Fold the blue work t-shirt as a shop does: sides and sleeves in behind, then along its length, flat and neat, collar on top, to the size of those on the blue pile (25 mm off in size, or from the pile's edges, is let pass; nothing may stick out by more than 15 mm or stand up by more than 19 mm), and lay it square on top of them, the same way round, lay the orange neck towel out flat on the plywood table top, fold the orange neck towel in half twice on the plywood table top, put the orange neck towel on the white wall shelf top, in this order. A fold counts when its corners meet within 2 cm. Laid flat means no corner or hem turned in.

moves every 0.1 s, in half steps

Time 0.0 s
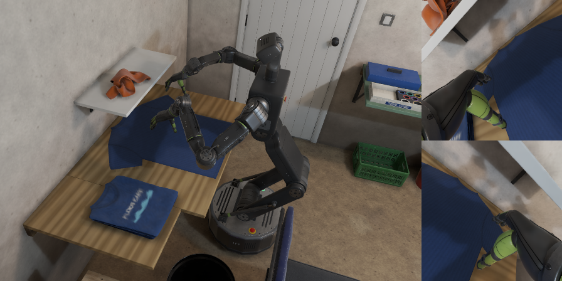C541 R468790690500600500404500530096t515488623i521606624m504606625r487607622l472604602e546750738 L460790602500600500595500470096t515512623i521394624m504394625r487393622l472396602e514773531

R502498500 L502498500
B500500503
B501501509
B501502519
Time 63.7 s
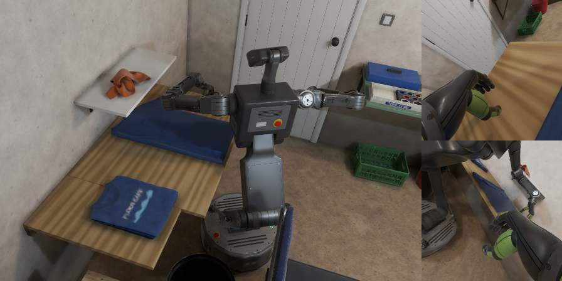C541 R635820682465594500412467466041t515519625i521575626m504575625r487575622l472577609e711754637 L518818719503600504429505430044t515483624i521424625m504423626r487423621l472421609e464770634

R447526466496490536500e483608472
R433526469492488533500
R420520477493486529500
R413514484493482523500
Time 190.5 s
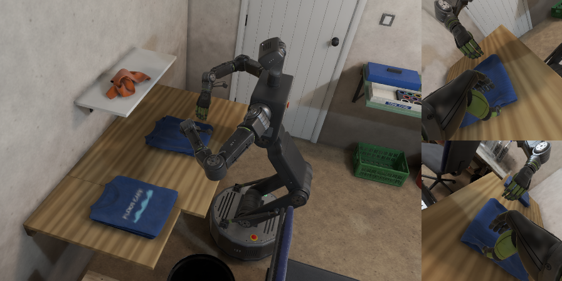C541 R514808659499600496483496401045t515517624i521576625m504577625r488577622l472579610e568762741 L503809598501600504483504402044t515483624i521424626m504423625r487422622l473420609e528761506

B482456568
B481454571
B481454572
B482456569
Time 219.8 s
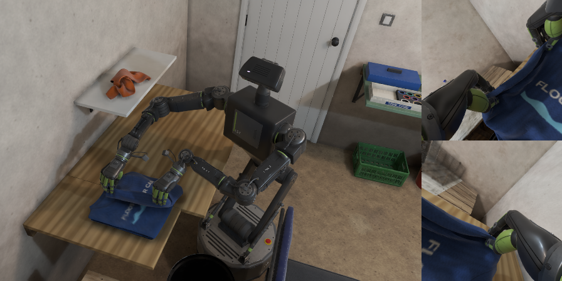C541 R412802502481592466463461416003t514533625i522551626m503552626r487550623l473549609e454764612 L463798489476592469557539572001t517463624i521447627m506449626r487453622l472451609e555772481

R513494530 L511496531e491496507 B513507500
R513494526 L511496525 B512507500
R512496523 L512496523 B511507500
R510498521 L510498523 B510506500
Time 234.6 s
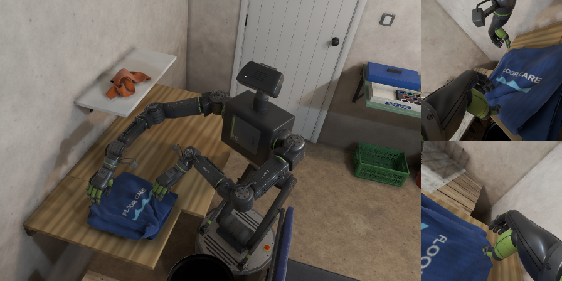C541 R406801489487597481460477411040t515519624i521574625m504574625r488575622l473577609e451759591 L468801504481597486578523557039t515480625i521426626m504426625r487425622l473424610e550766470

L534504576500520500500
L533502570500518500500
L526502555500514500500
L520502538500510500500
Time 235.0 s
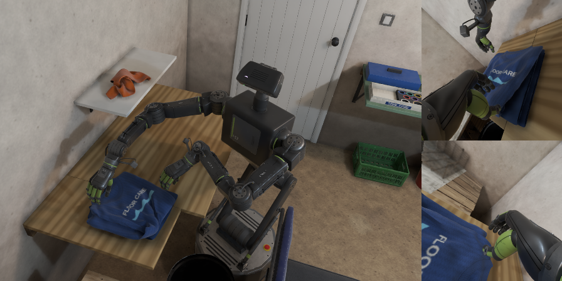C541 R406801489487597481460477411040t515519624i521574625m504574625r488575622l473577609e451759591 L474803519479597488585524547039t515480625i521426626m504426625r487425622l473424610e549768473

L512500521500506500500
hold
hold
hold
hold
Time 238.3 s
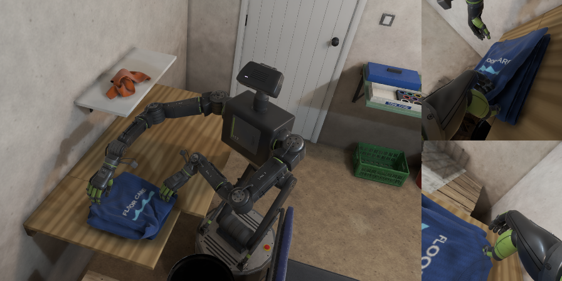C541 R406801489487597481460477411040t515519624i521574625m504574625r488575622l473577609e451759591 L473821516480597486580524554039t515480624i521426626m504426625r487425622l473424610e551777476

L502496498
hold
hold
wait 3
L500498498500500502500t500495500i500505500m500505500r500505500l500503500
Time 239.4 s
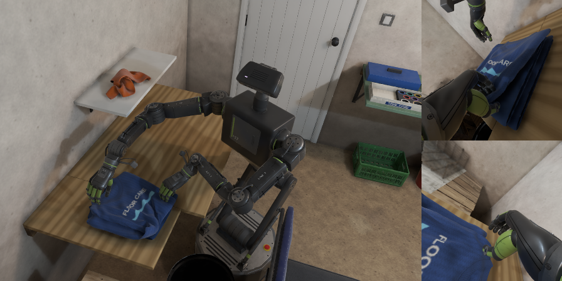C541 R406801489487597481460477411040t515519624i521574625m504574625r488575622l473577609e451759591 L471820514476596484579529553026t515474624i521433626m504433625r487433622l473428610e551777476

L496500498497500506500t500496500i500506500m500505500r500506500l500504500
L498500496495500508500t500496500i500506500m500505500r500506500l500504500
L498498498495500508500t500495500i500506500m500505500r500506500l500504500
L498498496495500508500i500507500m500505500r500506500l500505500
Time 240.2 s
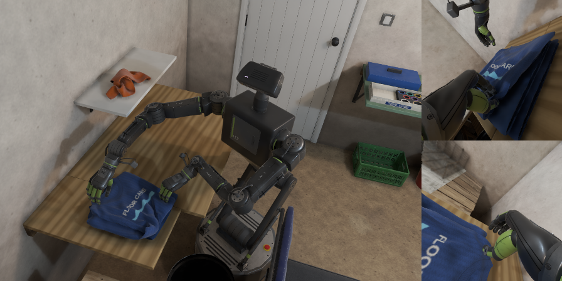C541 R406801489487597481460477411040t515519624i521574625m504574625r488575622l473577609e451759591 L468820513468592478576539552005t515467625i521447626m504445625r487447622l472440609e551778476

L498502496t500493499i500507498m500505500r500506500
Lt500496499m500506500r500505500l500505500
Li500503499m500506499l500506500
Lt500487496i499506498m500503498l500507500
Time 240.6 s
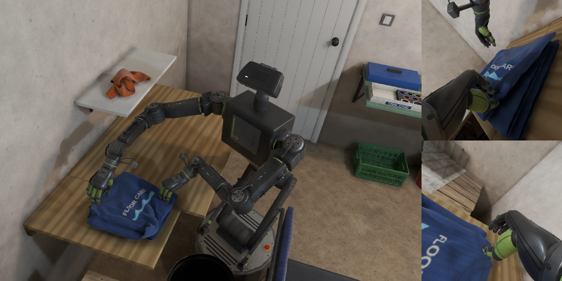C541 R406801489487597481460477411040t515519624i521574625m504574625r488575622l473577609e451759591 L468820512467592478576540551003t515467626i522449626m504449626r487452622l472447609e551778476

Lt503469488i498515494m501506495
Lt505455476i497523488m501511493
L502500498t506452472i496526486m501513493
hold
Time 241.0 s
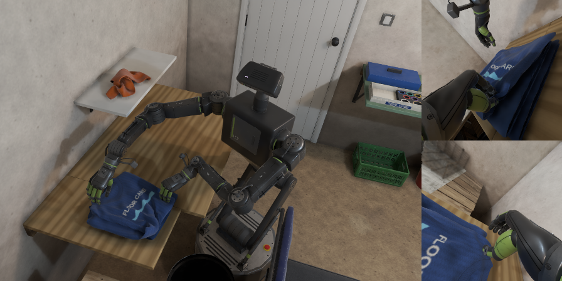C541 R406801489487597481460477411040t515519624i521574625m504574625r488575622l473577609e451759590 L468820512467592478576540551000t515464625i521448626m503448625r487452622l472451609e551778476

Li496527486
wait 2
L502494498
L502488498
L504482500
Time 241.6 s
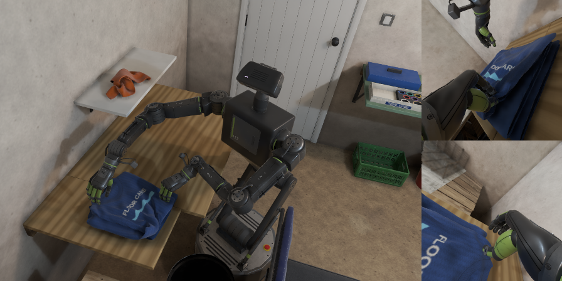C541 R406801489487597481460477411040t515519624i521574625m504574625r488575622l473577609e451759591 L468819512467592478576539551000t515463625i522448626m503448626r487452622l472451609e551778476

L506480505
L507480509
L509484513
L509488513
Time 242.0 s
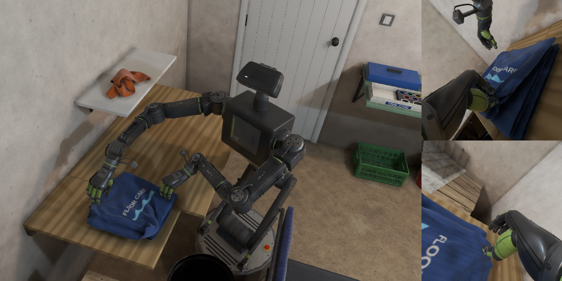C541 R406801489487597481460477411040t515519624i521574625m504574625r488575622l473577609e451759591 L469816514468592478576539551000t515463625i522448626m503448626r487452622l472451609e550777476

L509492513
hold
L506496503
L504498500
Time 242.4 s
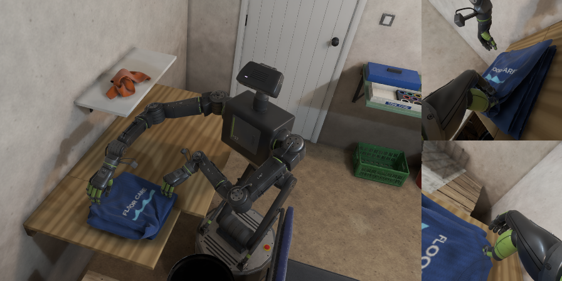C541 R405801489487597481460477411040t515519624i521574625m504574625r488575622l473577609e451759591 L470815515468592478576539551000t515463625i522448626m503448626r487452622l472451609e550777477

hold
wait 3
L504498502
hold
hold
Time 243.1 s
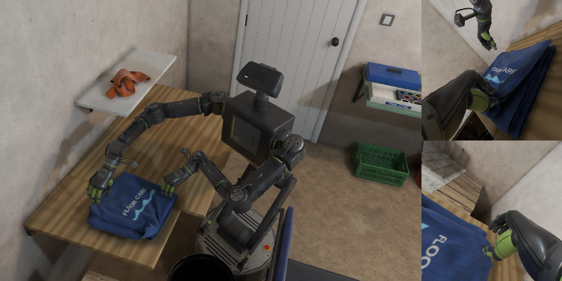C541 R406801489487597481460477411040t515519624i521574625m504574625r488575622l473577609e451759591 L470815516468592478576539551000t515463625i522448626m503448626r487452622l472451609e550777477

hold
L504498504e504512504
L507498509e505520509
L511498513e505522513
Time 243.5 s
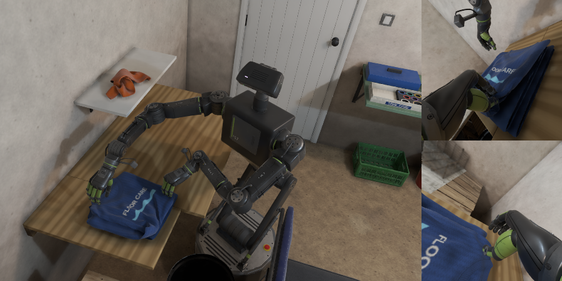C541 R406801489487597481460477411040t515519624i521574625m504574625r488575622l473577609e451759591 L470815517468592478576539551000t515463625i522448626m503448626r487452622l472451609e550780478

L510498515e503520512
L512498519e502520514
L512498519e502520516
L512498519e504520517
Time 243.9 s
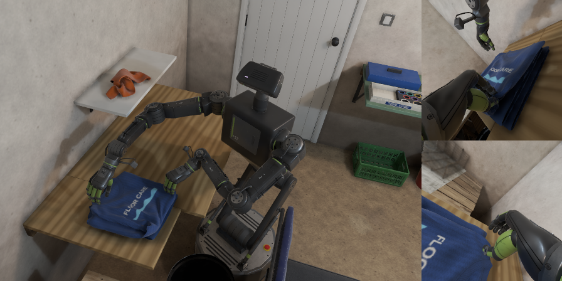C541 R405801489487597481460477411040t515519624i521574625m504574625r488575622l473577609e451759591 L472816521468592478576539551000t515463625i522448626m503448625r487452622l472451609e551784481

L512500517e502518514
L510498515e501512510
L507498511
hold
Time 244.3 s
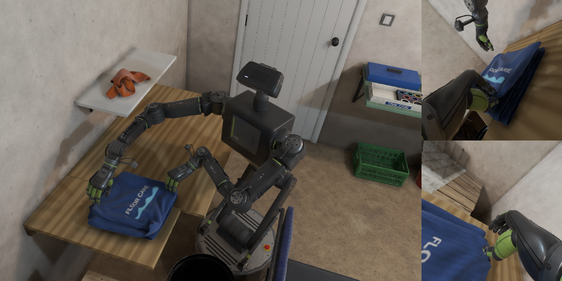C541 R406801489487597481460477411040t515519624i521574625m504574625r488575622l473577609e451759591 L473816524467592478576540551000t515463625i522448626m503448625r487452622l472451609e551787484

L504498500
L504498500502500500500
hold
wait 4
R511504495500498500500t500498500i500503500m500503500r500503500l500503500
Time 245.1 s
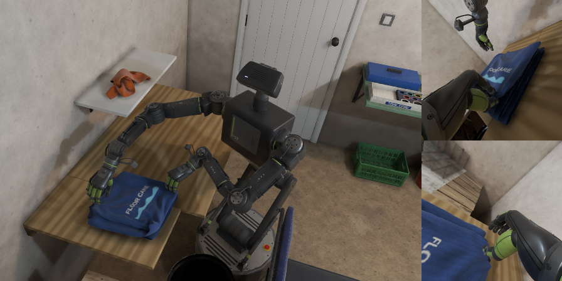C541 R406801489487597481460477411040t515519624i521574625m504574625r488575622l473577609e451759591 L474816524468592478576539551000t515463625i522448626m503448625r487452622l472451609e552787483

R519514488500496498500
R528522483500494498500t500498500
R532526481500494498500
R536530480500494496500
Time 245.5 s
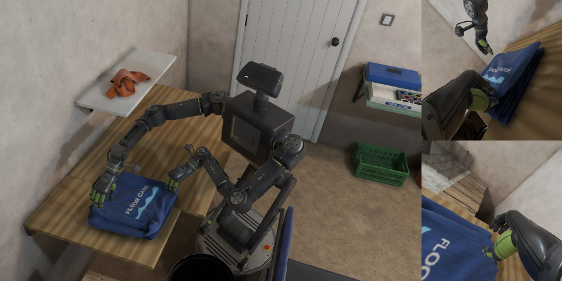C541 R410806486490598481463478410045t515517624i521577625m504577626r488577622l473579609e452761589 L474816524468592478576539551000t515463625i522448626m503448625r487452622l472451609e552787483

R534528480500494496500
R528522483500494498500
R524516486500494498500
R515508494
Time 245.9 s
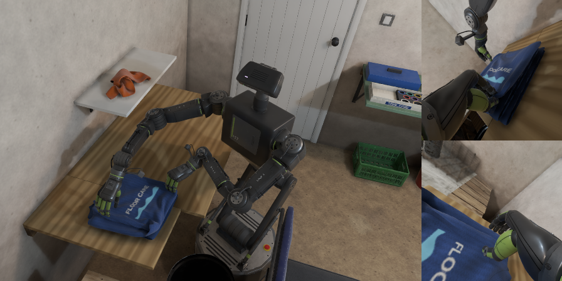C541 R416811482493598480466479408045t515517624i521577625m504577626r488577622l473579609e453764586 L474816524468592478576539551000t515463625i522448626m503448625r487452622l472451609e552787483

hold
hold
hold
R502496498
R502496496502500500500
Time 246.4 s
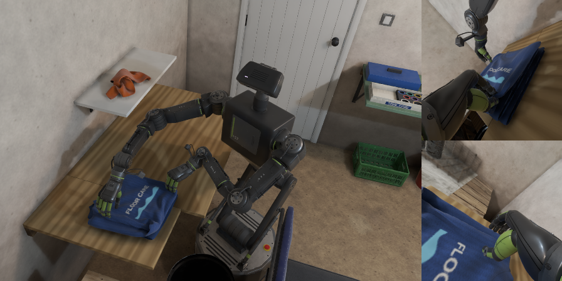C541 R416812482493598480467479408045t515517624i521577625m504577626r488577622l473579609e453764585 L474816524468592478576539551000t515463625i522448626m503448625r487452622l472451609e552787484

R505498494504500498500
R504498496504498498500
R502498496504498500500
R502498496504500500500
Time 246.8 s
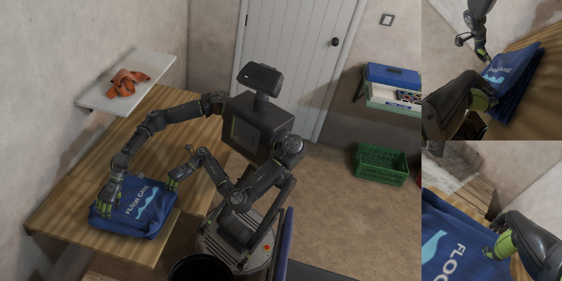C541 R416812481494598483467482407045t515517624i521577625m504577626r488577622l473579609e453764583 L474816524468592478576539551000t515463625i522448626m503448625r487452622l472451609e552787484

R504500496504500498500
R504500496
R502500496504498498500
R502500498
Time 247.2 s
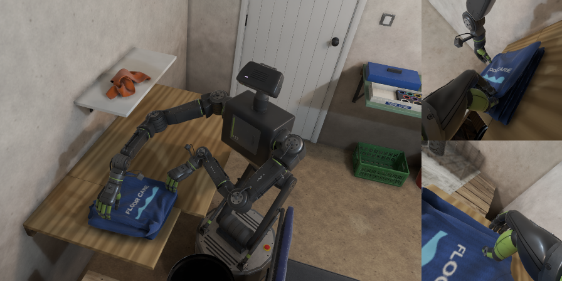C541 R417813480495599486468485407045t515517624i521577625m504577626r488577622l473579609e454764580 L474816524468592478576539551000t515463625i522448626m503448625r487452622l472451609e552787484

R502500498504500500500
R504502498504500500500
R504502496504498498500
R502502498
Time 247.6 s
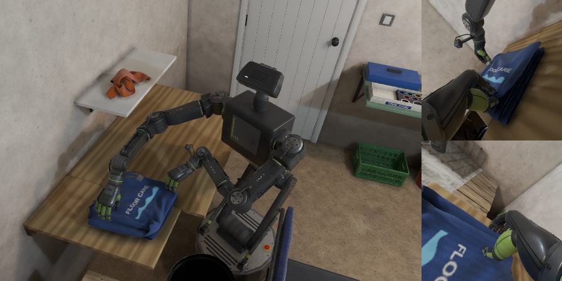C541 R417814479496599489468488406045t515517624i521577625m504577626r488577622l473579609e454763578 L474816524468592478576539551000t515463625i522448626m503448625r487452622l472451609e552787484

R502502498502500498500
R504502498504500498500
R504502498
R504502498504498500500
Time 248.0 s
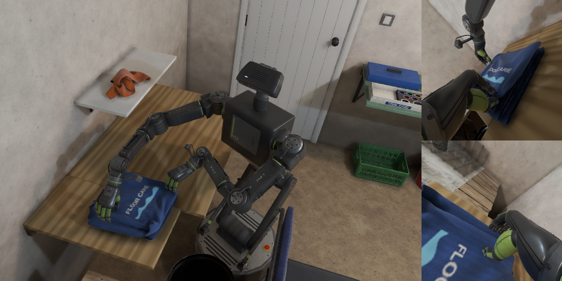C541 R417815479497600491468491406045t515517624i521577625m504577626r488577622l473579609e455763576 L474816524468592478576539551000t515463625i522448626m503448625r487452622l472451609e552787484

R502504500
R502502500502500500500
R504504500
R504508500502500500500
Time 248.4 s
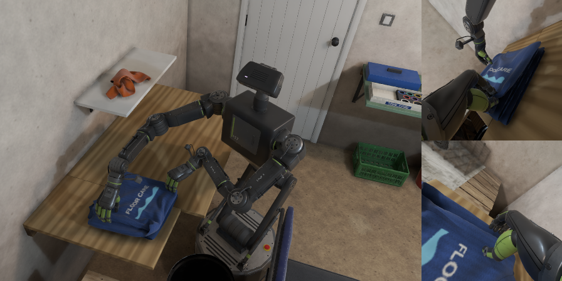C541 R417816479497600493469492405045t515517624i521577625m504577626r488577622l473579609e456764575 L474816524468592478576539551000t515463625i522448626m503448625r487452622l472451609e552787484

R504510500
R504508500
R502506500
hold
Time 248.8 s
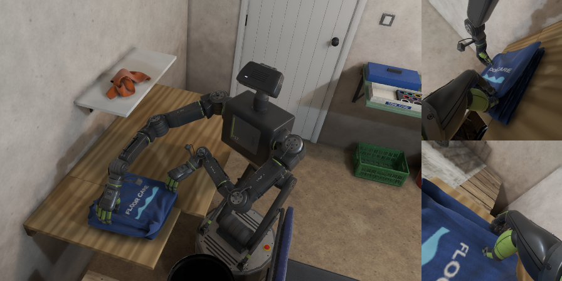C541 R416819479498600494469493405045t515517624i521577625m504577626r488577622l473579609e456765574 L474816524468592478576539551000t515463625i522448626m503448625r487452622l472451609e552787484

hold
R504498502
hold
Rt500502500i500498500m500497499r500498500l500497500
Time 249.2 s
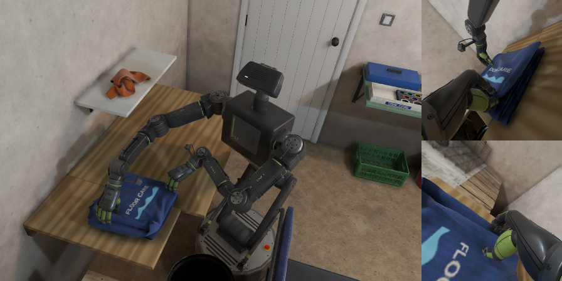C541 R417819479498600494469493405045t515517624i521577625m504577625r488577622l473579609e456765574 L474816524468592478576539551000t515463625i522448626m503448625r487452622l472451609e552787484

R504498502t500505500i500495500m500495500r500495500l500494500
R506498505m500495500l500494500
R505498507t500504500i500495500m500496500r500495500l500494500
R505498507t500504500i500495500m500495500r500495500l500495500
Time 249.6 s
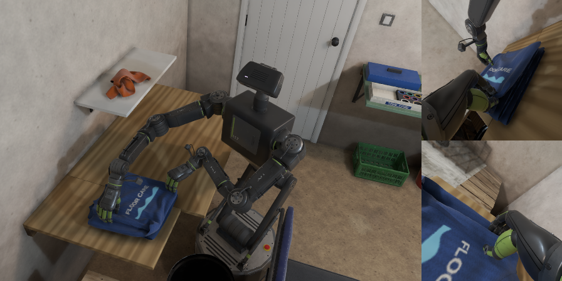C541 R417819480497600494469493405034t515522624i521571625m504571625r488572622l473572609e456765575 L474816524467592478576539551000t515463625i522448626m503448625r487452622l472451609e552787484

R505498507m500495500r500495500l500495500
R506498505t500503500i500495500m500495500r500495500l500495500
R505498507t500503500i500495500m500495500r500495500l500495500
R505498507t500503500m500495500r500495500l500496500
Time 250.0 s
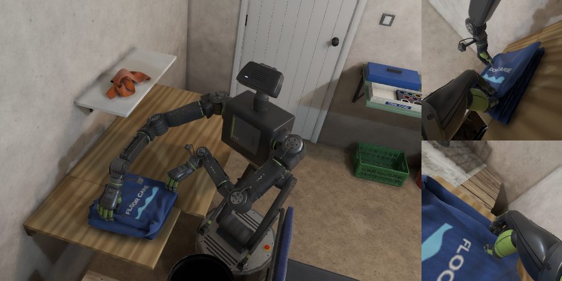C541 R417819481498600494469493405024t515526624i521565625m504565625r488565622l472566609e455765577 L474816524468592478576539551000t515463625i522448626m503448625r487452622l472451609e552787484

R503498506t500503500i500495500m500495500r500495500l500495500
R505498507t500503500i500495500m500495500r500495500l500496500
R505498507t500503500i500495500m500495500r500495500l500496500
R505498507t500503500i500495500m500495500r500495500l500496500
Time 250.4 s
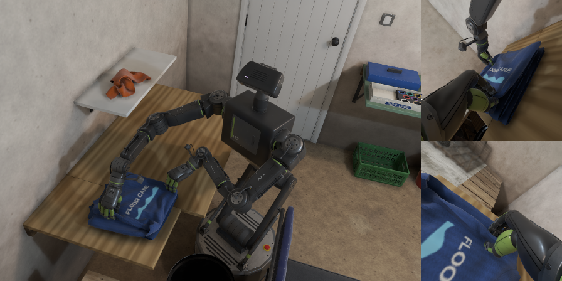C541 R418819482498600494469493405014t515530624i521560625m504559625r488559622l472561609e455765579 L474816524468592478576539551000t515463625i522448626m503448625r487452622l472451609e552787484

R505498507t500503501i500495500m500495500r500495500l500496500
R505500507t500503501i500495500m500495500r500495500l500496500
R503500506t500504500i500494500m500495500r500495500l500495500
R505498507t500506500i500494500m500494500r500494500
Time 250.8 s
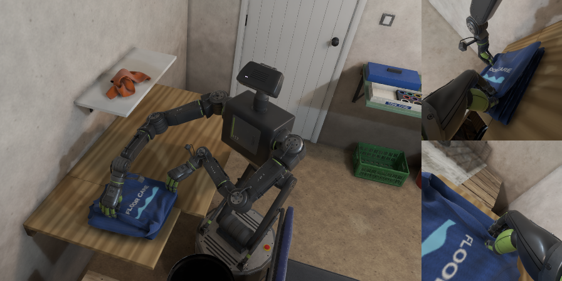C541 R418819484497600494469493405006t515533625i521555626m504554626r488553622l472555609e454765580 L474816524467592478576539551000t515463625i522448626m503448625r487452622l472451609e552787484

Rt500506500i500493499m500494499r500494500l500495500
R504500502t500507500i500492498m500493499r500494500l500495500
Rt500507498m500496498
Rt502526490i498483493m501491495r500498499
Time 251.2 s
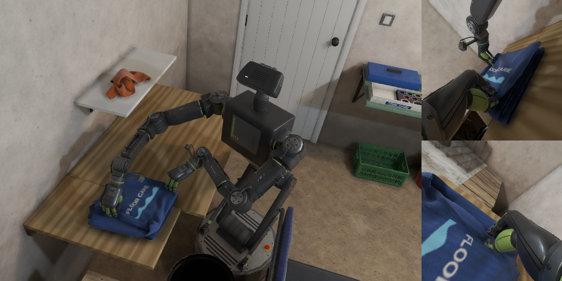C541 R418819484498600493469493405004t515534626i521553626m504551627r487548623l472550609e454765581 L474816524467592478576539551000t515463625i522448626m503448625r487452622l472451609e552787484

Rt505542479i497475488m501486492
Rt507549471i497470484m502484491
hold
hold
